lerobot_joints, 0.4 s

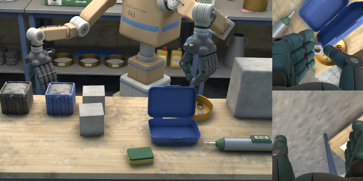R joints 50 13 54 15 -101 -83, 662 -241 737, 0 0 -100, 0 100 0, 156, tips 0 -96 181, 43 93 184, 14 93 184, -14 93 184, -43 93 184. L joints 35 81 73 69 -109 85, 486 676 1038, 12 10 -99, 8 -99 -9, 22, tips 0 28 180, 43 -19 184, 14 -20 184, -14 -20 184, -43 -19 183. Torso joints 437. Camera 1647 1369 1699, -66 -58 -49, -68 73 5
{"right_j1.pos": 50.4, "right_j2.pos": 12.9, "right_j3.pos": 54.2, "right_j4.pos": 14.5, "right_j5.pos": -100.6, "right_j6.pos": -83.2, "right_grip.pos": 100, "right_thumb_x.pos": 0.0, "right_thumb_y.pos": -95.8, "right_thumb_z.pos": 180.6, "right_index_x.pos": 42.7, "right_index_y.pos": 92.9, "right_index_z.pos": 183.7, "right_middle_x.pos": 14.2, "right_middle_y.pos": 92.9, "right_middle_z.pos": 183.7, "right_ring_x.pos": -14.2, "right_ring_y.pos": 92.9, "right_ring_z.pos": 183.7, "right_little_x.pos": -42.7, "right_little_y.pos": 92.9, "right_little_z.pos": 183.7, "left_j1.pos": 34.7, "left_j2.pos": 80.6, "left_j3.pos": 73.2, "left_j4.pos": 69.0, "left_j5.pos": -109.2, "left_j6.pos": 84.5, "left_grip.pos": 14, "left_thumb_x.pos": 0.0, "left_thumb_y.pos": 28.2, "left_thumb_z.pos": 179.6, "left_index_x.pos": 42.7, "left_index_y.pos": -19.5, "left_index_z.pos": 183.5, "left_middle_x.pos": 14.2, "left_middle_y.pos": -19.5, "left_middle_z.pos": 183.5, "left_ring_x.pos": -14.2, "left_ring_y.pos": -19.5, "left_ring_z.pos": 183.5, "left_little_x.pos": -42.7, "left_little_y.pos": -19.4, "left_little_z.pos": 183.5, "t1.pos": 436.7}

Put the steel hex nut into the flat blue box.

{"right_j1.pos": 50.4, "right_j2.pos": 13.0, "right_j3.pos": 54.3, "right_j4.pos": 14.6, "right_j5.pos": -100.7, "right_j6.pos": -83.2, "right_grip.pos": 100, "right_thumb_x.pos": 0.0, "right_thumb_y.pos": -95.8, "right_thumb_z.pos": 180.6, "right_index_x.pos": 42.7, "right_index_y.pos": 92.8, "right_index_z.pos": 183.7, "right_middle_x.pos": 14.2, "right_middle_y.pos": 92.8, "right_middle_z.pos": 183.7, "right_ring_x.pos": -14.2, "right_ring_y.pos": 92.8, "right_ring_z.pos": 183.7, "right_little_x.pos": -42.7, "right_little_y.pos": 92.8, "right_little_z.pos": 183.7, "left_j1.pos": 46.4, "left_j2.pos": 66.1, "left_j3.pos": 56.3, "left_j4.pos": 44.3, "left_j5.pos": -106.0, "left_j6.pos": 98.1, "left_grip.pos": 4, "left_thumb_x.pos": 0.0, "left_thumb_y.pos": 15.9, "left_thumb_z.pos": 175.3, "left_index_x.pos": 42.7, "left_index_y.pos": -13.5, "left_index_z.pos": 181.5, "left_middle_x.pos": 14.2, "left_middle_y.pos": -13.5, "left_middle_z.pos": 181.5, "left_ring_x.pos": -14.2, "left_ring_y.pos": -13.5, "left_ring_z.pos": 181.5, "left_little_x.pos": -42.7, "left_little_y.pos": -13.5, "left_little_z.pos": 181.5, "t1.pos": 436.7}
